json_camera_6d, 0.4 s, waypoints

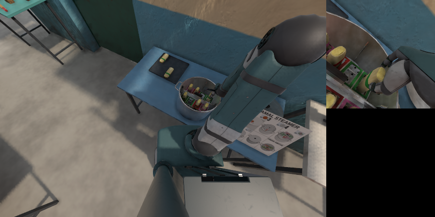R 363 -108 802, -3 39 92, 54 -77 35, 25, tips 15 19 124, 15 73 125, 6 45 65. Base. Head 0 66. Camera 890, 0 -41 -91
{"arm": {"position": [0.363, -0.108, 0.802], "rotation": [-0.841, -0.508, 0.185, 0.540, -0.768, 0.345], "gripper": 0.025, "thumb": [0.015, 0.019, 0.124], "index": [0.015, 0.073, 0.125], "middle": [0.006, 0.045, 0.065]}, "base": [0.000, 0.000, 0.000], "head": [0.004, 1.150]}

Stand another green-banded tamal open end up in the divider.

{"arm": {"position": [0.364, -0.095, 0.831], "rotation": [-0.841, -0.508, 0.185, 0.540, -0.768, 0.344], "gripper": 0.010, "thumb": [0.016, 0.024, 0.123], "index": [0.016, 0.068, 0.124], "middle": [0.006, 0.045, 0.065]}, "base": [0.000, 0.000, 0.000], "head": [0.003, 1.150]}
